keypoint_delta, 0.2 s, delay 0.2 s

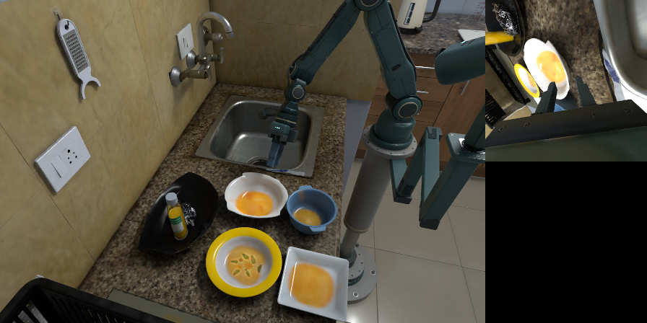R 78 647 688, -30 79 -54, 38 62 69, 37. Camera 1589, -2 68 73, 100 2 0

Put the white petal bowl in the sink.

R495516489
